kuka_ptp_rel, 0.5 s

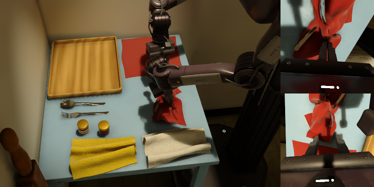R joints -3 25 -20 93 -69 -51 -14, 346 -139 99, 1 26 -97, 97 23 7, 45. L joints 9 -7 -25 59 -50 -83 -3, 325 -7 44, -30 0 -96, -93 -21 29, 2. Torso joints 943. Base. Camera 548 809 1039, -8 -65 -75, -99 12 0

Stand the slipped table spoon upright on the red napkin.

R: PTP_REL {A1 0.32, A2 -0.26, A3 0.02, A4 -0.23, A5 -0.79, A6 -0.60, A7 0.94}
R: GRIP(49.7)
L: PTP_REL {A1 8.03, A2 1.59, A3 -6.06, A4 -8.99, A5 -15.84, A6 8.37, A7 18.74}
L: GRIP(3.7)
